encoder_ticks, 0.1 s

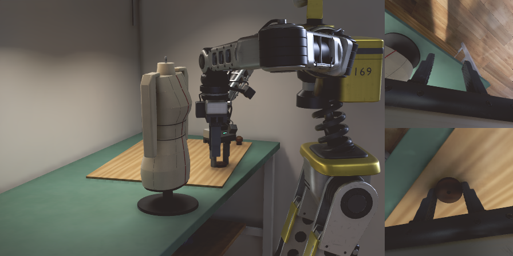R joints 75 83 -120 123 -120 55 -78, 257 -350 21, 0 0 -100, 79 61 0, 46. L joints 103 59 -107 133 -89 81 -107, 320 200 206, 0 0 -100, 0 100 0, 52. Torso joints 453. Base. Camera 428 1486 524, -4 -98 -20, -100 4 0
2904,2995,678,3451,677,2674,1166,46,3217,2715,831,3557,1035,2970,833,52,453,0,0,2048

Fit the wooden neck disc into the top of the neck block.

2903,2995,678,3451,677,2674,1172,36,3217,2715,831,3557,1035,2970,833,52,453,0,0,2048
